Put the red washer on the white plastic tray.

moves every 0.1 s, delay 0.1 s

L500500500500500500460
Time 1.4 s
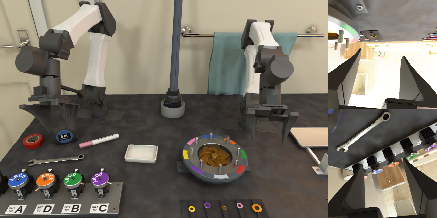C532 R423611395504580441597482482075 L576612382488564424594483471075

L499499499502499503460
L498498498504497507460
L496495497506494512476
L494493496507491518500
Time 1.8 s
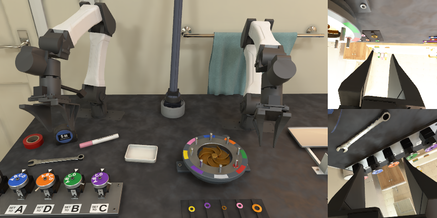C532 R423611395504580441597482482075 L575612382486566426596490473027

L492492495508490523500
L492493494508489526500
L492493494509489527500
L492493494511490528500
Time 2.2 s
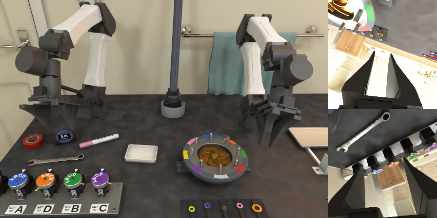C532 R423611395504580441597482482075 L572609380475567430597522487027

L492493494513491528500
L492494495514492526500
L492495496516493525500
L492496496519494524500
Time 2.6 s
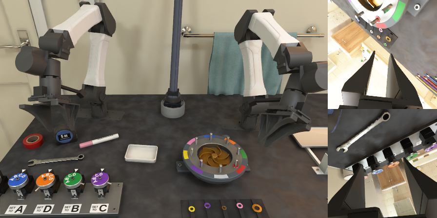C532 R423611395504580441597482482075 L569607378460567437585553502027

L493497495521494522500
L493497496523494520500
L493497496524494518500
L493498496526493516500
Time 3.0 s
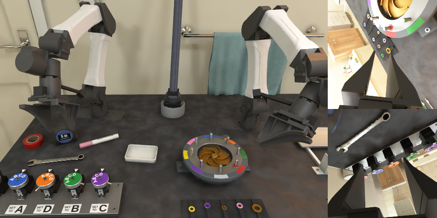C532 R423611395504580441597482482075 L566606376443568454562572530027

L493499496527493514500
L494499496528492512500
L495499496528491509500
L494499496529490506500
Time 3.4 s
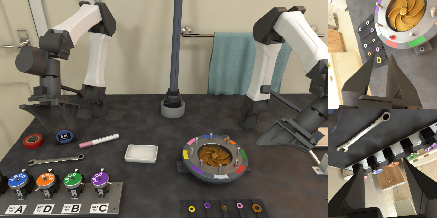C532 R423611395504580441597482482075 L563606375434570474545565561027

L493500496529489504500
L492501495528487503500
L493502495527486502500
L493503494527484501500
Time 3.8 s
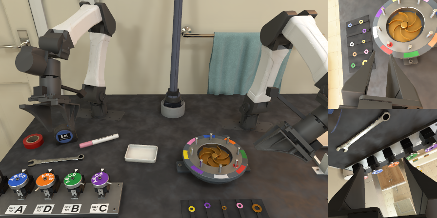C532 R423611395504580441597482482075 L561606373433573491529538588027

L494503494524484501500
L494503495521486501500
L495502496516489502500
L496502496512491502500
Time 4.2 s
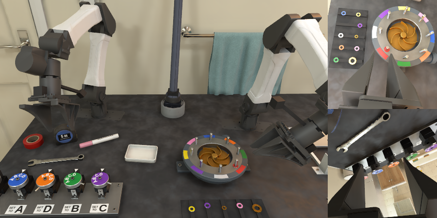C532 R423611395504580441597482482075 L558607371432573500510509599027

L498501497508494502500
L498501499504497501500
hold
hold
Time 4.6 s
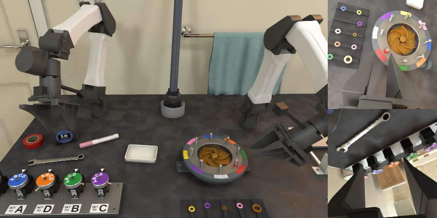C532 R423611395504580441597482482075 L557607371431572501503500600027

L499501501
L497506504500501500500
L494513508499501500500
L491519511499502500500
L490522512498502500500
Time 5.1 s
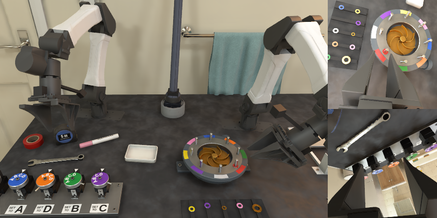C532 R423611395504580441597482482075 L556610372431572502503500600027

L490521508498502499500
L490519506498502499500
L492515503
L494512502499501500500
